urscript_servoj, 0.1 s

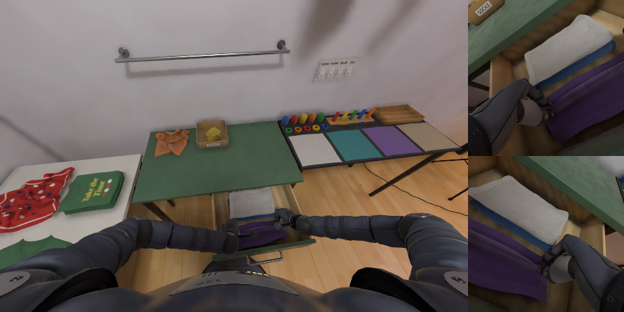R joints 36 47 -105 86 -7 -28 103, 349 -228 714, -19 12 -98, 98 14 -17, 0, tips 16 36 125, 22 51 126, 5 51 124, -12 47 122, -28 49 109. L joints 30 14 -105 81 -3 -65 118, 300 -13 714, -15 -17 -97, -97 -14 18, 0, tips 15 -37 125, 21 -52 126, 5 -51 125, -13 -47 122, -28 -49 109. Torso joints 862. Base. Head 0 52. Camera 125 0 1567, 62 0 -79, 0 -100 0
servoj([0.6225, 0.8203, -1.8255, 1.5016, -0.1159, -0.4970, 1.7958]) # right
rq_move(255) # right
set_thumb([0.016, 0.036, 0.125]) # right
set_index([0.022, 0.051, 0.126]) # right
set_middle([0.005, 0.051, 0.124]) # right
set_ring([-0.012, 0.047, 0.122]) # right
set_little([-0.028, 0.049, 0.109]) # right
servoj([0.5215, 0.2446, -1.8405, 1.4162, -0.0448, -1.1261, 2.0677]) # left
rq_move(255) # left
set_thumb([0.015, -0.037, 0.125]) # left
set_index([0.021, -0.052, 0.126]) # left
set_middle([0.005, -0.051, 0.125]) # left
set_ring([-0.013, -0.047, 0.122]) # left
set_little([-0.028, -0.049, 0.109]) # left
set_torso([0.862])
set_base([0.000, 0.000, 0.0000])
set_head([-0.0007, 0.9074])

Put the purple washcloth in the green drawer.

servoj([0.6656, 0.8050, -1.8608, 1.4894, -0.0390, -0.4905, 1.7594]) # right
set_thumb([0.020, 0.073, 0.107]) # right
set_index([0.018, 0.029, 0.115]) # right
set_middle([0.005, 0.043, 0.120]) # right
set_ring([-0.012, 0.048, 0.122]) # right
servoj([0.5353, 0.2474, -1.8296, 1.4118, -0.0076, -1.1104, 2.0426]) # left
set_thumb([0.019, -0.075, 0.105]) # left
set_index([0.019, -0.030, 0.116]) # left
set_middle([0.005, -0.042, 0.121]) # left
set_base([0.000, 0.000, 0.0001])
set_head([0.0012, 0.9067])
